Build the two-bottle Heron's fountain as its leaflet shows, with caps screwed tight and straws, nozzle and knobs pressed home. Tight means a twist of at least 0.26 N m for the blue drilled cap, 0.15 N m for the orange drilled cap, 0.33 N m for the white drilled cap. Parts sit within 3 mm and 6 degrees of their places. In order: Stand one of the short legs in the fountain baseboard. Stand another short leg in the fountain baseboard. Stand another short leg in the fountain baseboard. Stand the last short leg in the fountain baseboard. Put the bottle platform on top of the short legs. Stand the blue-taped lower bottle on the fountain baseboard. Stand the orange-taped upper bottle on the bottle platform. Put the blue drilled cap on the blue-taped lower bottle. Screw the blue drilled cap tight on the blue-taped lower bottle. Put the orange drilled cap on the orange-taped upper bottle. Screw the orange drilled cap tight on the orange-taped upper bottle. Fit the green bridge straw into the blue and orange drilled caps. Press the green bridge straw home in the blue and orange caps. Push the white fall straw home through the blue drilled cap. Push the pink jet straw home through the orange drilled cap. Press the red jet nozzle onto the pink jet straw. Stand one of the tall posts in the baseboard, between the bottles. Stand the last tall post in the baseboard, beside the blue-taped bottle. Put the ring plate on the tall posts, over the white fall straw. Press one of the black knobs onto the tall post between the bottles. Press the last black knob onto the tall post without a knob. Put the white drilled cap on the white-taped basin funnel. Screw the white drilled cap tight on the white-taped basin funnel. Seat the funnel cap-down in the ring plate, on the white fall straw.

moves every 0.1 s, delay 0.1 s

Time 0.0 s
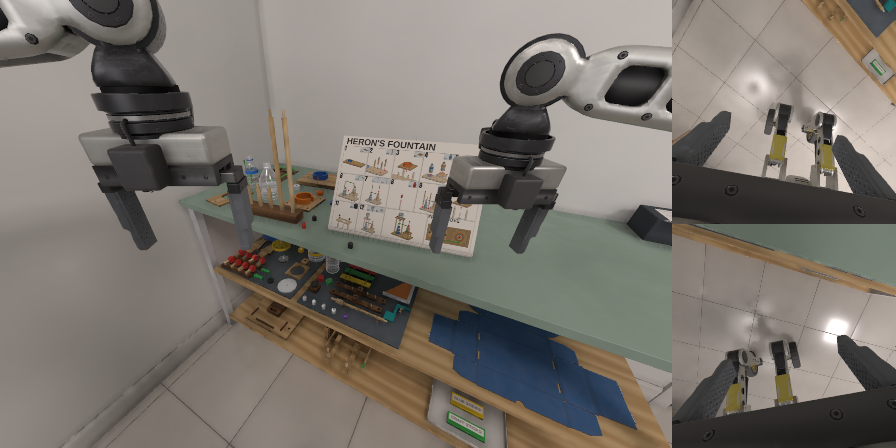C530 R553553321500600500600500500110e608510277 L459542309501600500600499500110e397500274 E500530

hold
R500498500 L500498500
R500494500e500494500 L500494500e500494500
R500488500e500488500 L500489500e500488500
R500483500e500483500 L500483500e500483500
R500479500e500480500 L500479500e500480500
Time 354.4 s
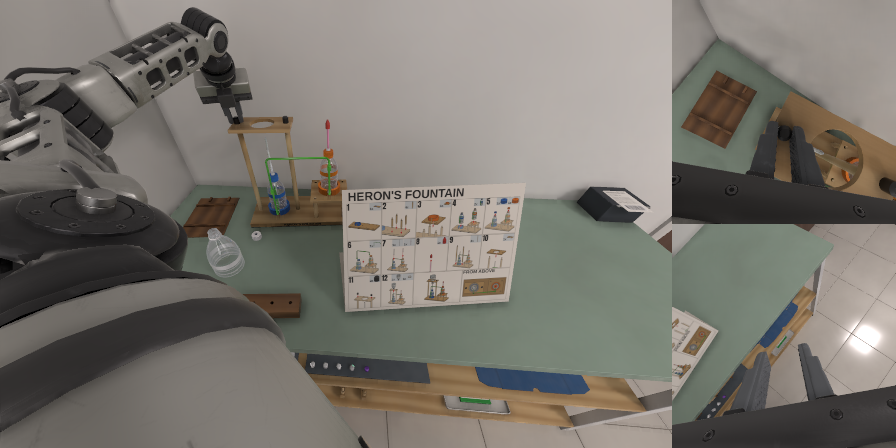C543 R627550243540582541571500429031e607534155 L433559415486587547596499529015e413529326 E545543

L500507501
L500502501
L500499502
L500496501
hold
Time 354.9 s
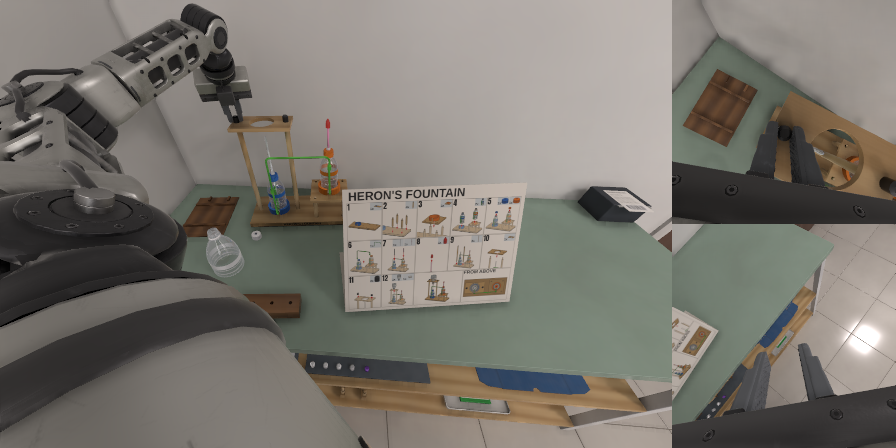C544 R628549243540582541571500429031e607534154 L433559415486588545596500529015e414529326 E545543

hold
hold
L500502500
L500504500
L500503500
hold
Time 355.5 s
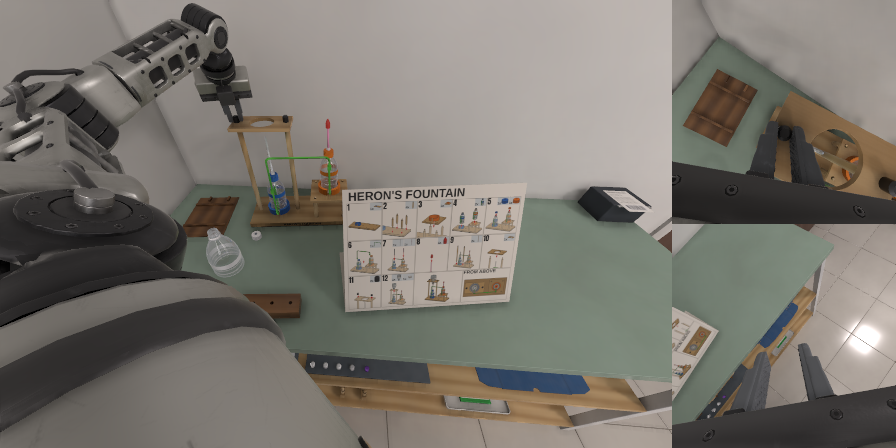C544 R628549243540582541571500429031e607534155 L433559415486588545596500529015e414530326 E545543

hold
hold
L500501500500500500517
hold
hold
hold
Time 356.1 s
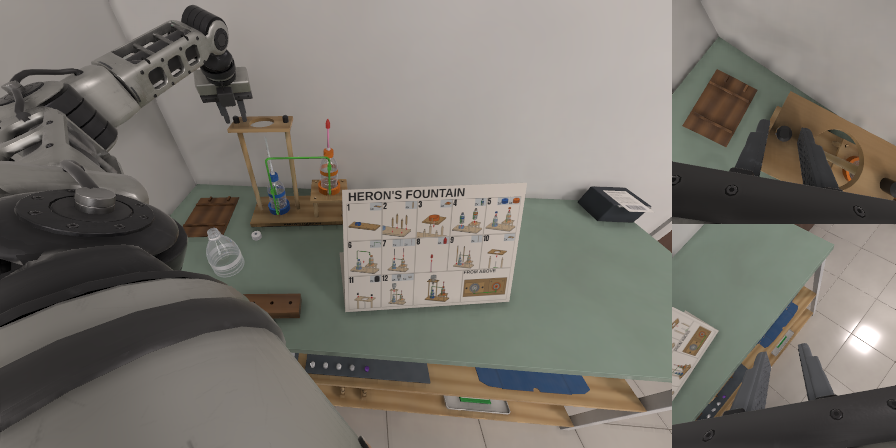C544 R628549243540582541571500429031e607534155 L433559415486588545596500529032e414529326 E545543

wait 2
L502488493
L504477483
L506478470
L508485460e479487478
L509492455e478487473
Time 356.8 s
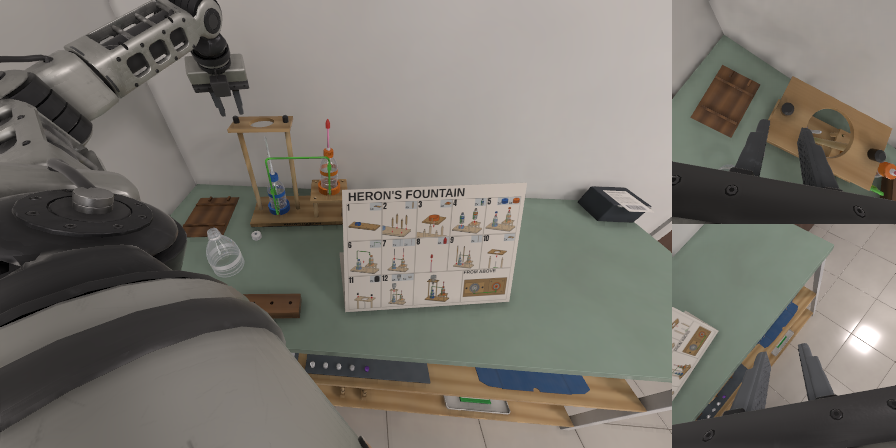C544 R628549243540582541571500429031e607534155 L436551405486588546596500529032e410526322 E545543

L510495453
L510498452
L509498453
L509499453
L510499453
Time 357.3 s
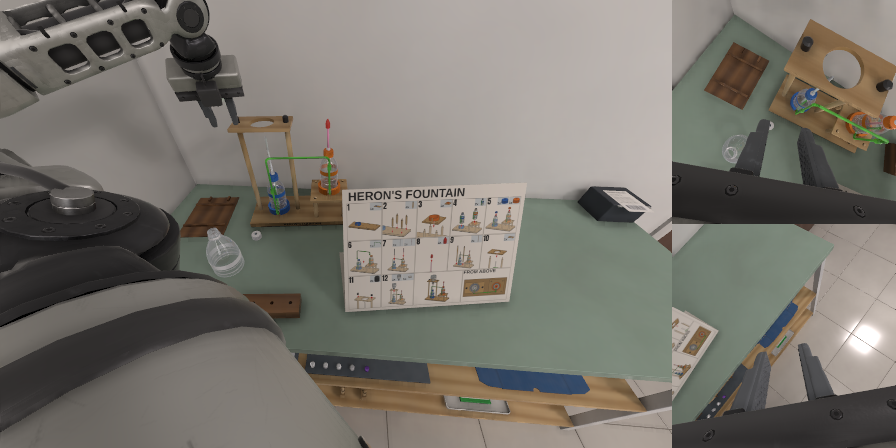C544 R628549243540582541571500429031e607534155 L441549380486588546596500529032e400519307 E545543

L510500453
L509500455
L507500462
L506500471
L504500484
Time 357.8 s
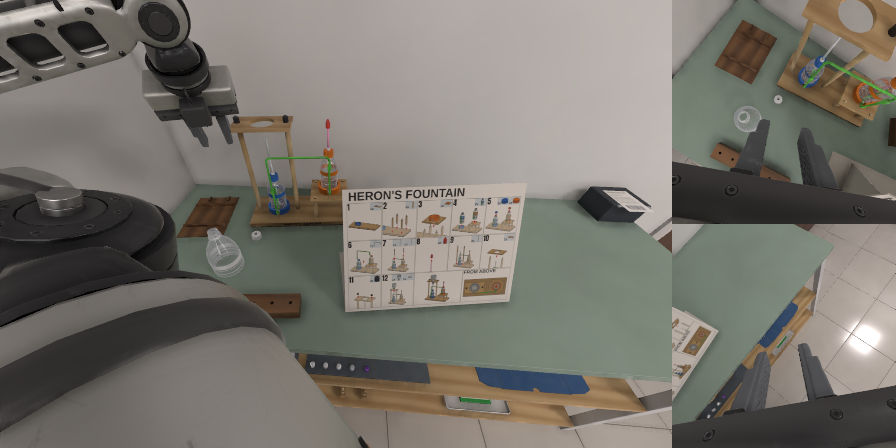C544 R628549243540582541571500429031e607534155 L445549357486588546596500529032e394516294 E545543

L501500495
hold
hold
hold
B500500502
B500500507
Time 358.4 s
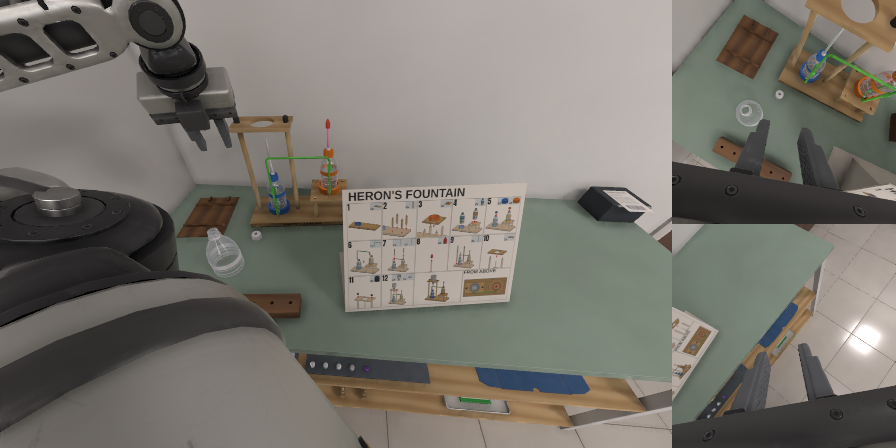C544 R627549243540582541571500429031e607534155 L446549354486588545596500529032e394516292 E545543

B500500513
B500500519
B500500523
B500500528
R500500501 L499500499 B500500533
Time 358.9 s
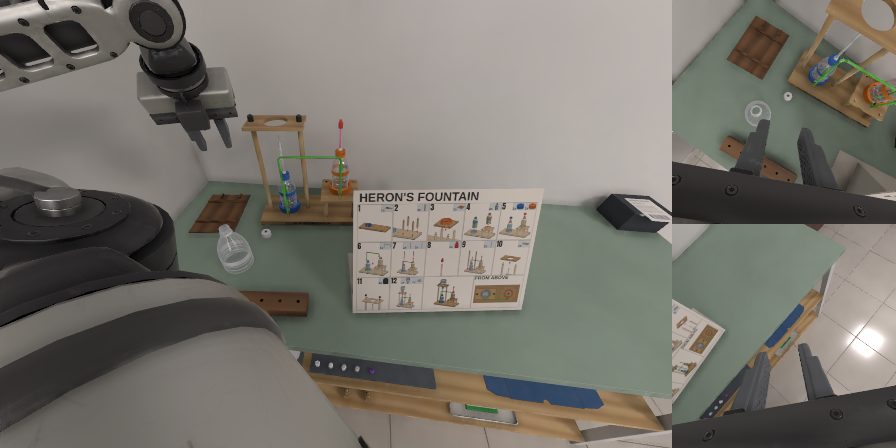C544 R628549243540582541571500429031e607534155 L446549354486588545596500529032e394516292 E545543

B500500539
B500500543
B500500547
L500500500500499500500 B500500552
B500500556
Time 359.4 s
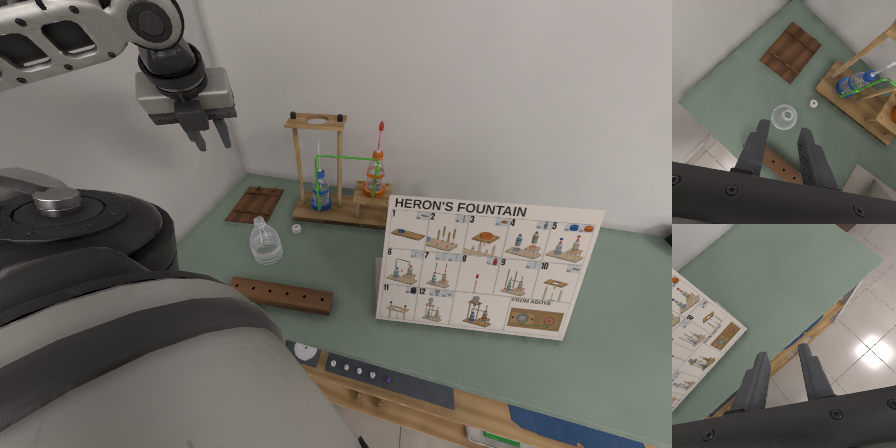C544 R628549243540582541571500429031e607534155 L446549354486588545596500529032e394516291 E545543

B500500560
B500500563
L499500500 B500500567
R500500501 B500500570
B500500573
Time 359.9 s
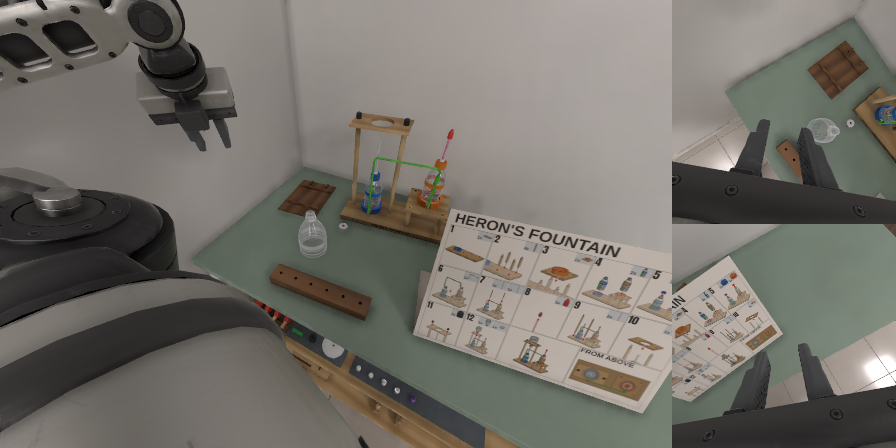C544 R628549243540582541571500429031e607534155 L446549354486588545595500530032e394515292 E545543

B500500576
B500500578
B500500580
B500500581
B500500583
